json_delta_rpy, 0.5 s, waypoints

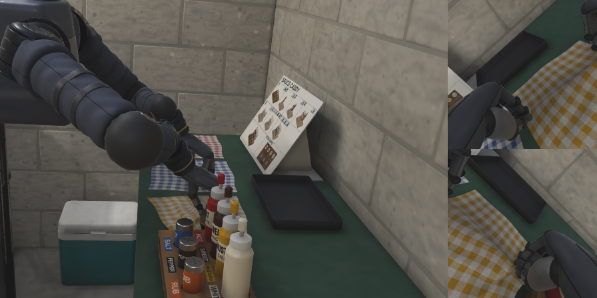R 443 -143 58, 3 0 -100, 99 17 3, 0, tips 15 45 122, 22 56 125, 4 55 124, -13 51 122, -28 53 110. L 445 52 58, 2 -6 -100, -99 15 -2, 0, tips 12 -47 122, 23 -49 125, 4 -57 125, -12 -51 122, -27 -52 109. Base. Camera 300 -1231 605, 15 93 -33, 99 -13 9

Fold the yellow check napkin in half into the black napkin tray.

{"right": {"position": {"x": -0.1, "y": 0.1, "z": -0.1}, "thumb": {"thumb_x": 3.0, "thumb_y": 19.1, "thumb_z": -9.1}, "index": {"index_x": -1.9, "index_y": -15.4, "index_z": -6.3}, "middle": {"middle_x": 0.4, "middle_y": -3.9, "middle_z": -1.9}, "ring": {"ring_x": 0.0, "ring_y": -0.1, "ring_z": 0.0}, "little": {"little_x": 0.2, "little_y": 0.8, "little_z": 0.0}}, "left": {"position": {"x": 0.6, "y": -2.3, "z": -5.5}, "rotation": {"roll": 1.1, "pitch": -0.2, "yaw": -0.5}, "grip": 0.21, "thumb": {"thumb_x": 0.9, "thumb_y": 21.7, "thumb_z": 1.8}, "index": {"index_x": 2.2, "index_y": -17.8, "index_z": 2.5}, "middle": {"middle_x": 0.2, "middle_y": -7.8, "middle_z": 0.2}, "ring": {"ring_x": 0.0, "ring_y": -12.4, "ring_z": 0.0}, "little": {"little_x": -1.2, "little_y": -15.4, "little_z": 1.0}}}
